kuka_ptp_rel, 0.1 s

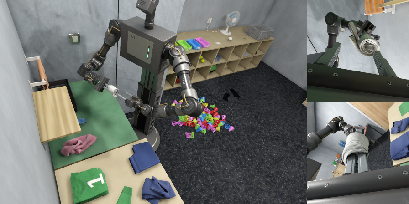R joints 14 22 -20 114 -63 12 81, 390 -11 1150, 0 100 0, 71 0 -71, 4. L joints 67 49 -123 118 23 24 -153, 367 70 1141, 0 -100 0, 92 0 40, 79. Torso joints 937. Base. Camera 1132 701 2058, -65 -33 -69, -57 81 15

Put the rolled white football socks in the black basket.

R: PTP_REL {A1 -0.03, A2 -0.04, A3 -0.02, A4 0.11, A5 0.01, A6 -0.11, A7 0.04}
R: GRIP(0.0)
L: PTP_REL {A1 0.28, A2 -0.05, A3 0.48, A4 -0.49, A5 -0.15, A6 0.39, A7 0.92}
L: GRIP(82.9)
